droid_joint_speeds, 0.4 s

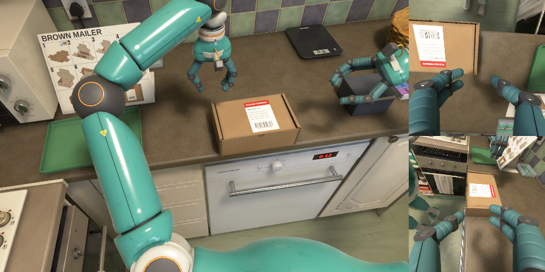R joints 163 77 -135 88 0 69 173, 513 -147 1139, -5 80 -59, 95 21 21, 42, tips 0 -30 146, 12 29 146, -12 29 147. L joints 144 62 -87 77 -62 106 152, 530 175 1131, 0 0 -100, -24 97 0, 47, tips 0 32 146, 12 -31 146, -12 -32 147. Torso joints 392. Base. Camera -21 126 1617, 61 9 -79, 9 -100 -5

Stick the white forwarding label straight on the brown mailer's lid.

[0.00, 0.00, 0.00, 0.00, 0.00, 0.00, 0.00, 0.66, 0.000, 0.000, 0.000, 0.000, 0.000, 0.000, 0.000, 0.000, 0.000, 0.03, 0.17, 0.02, 0.02, -0.01, 0.11, -0.11, 0.63, 0.000, 0.000, 0.000, 0.000, 0.000, 0.000, 0.000, 0.000, 0.000, 0.000, 0.000, 0.000, 0.000]
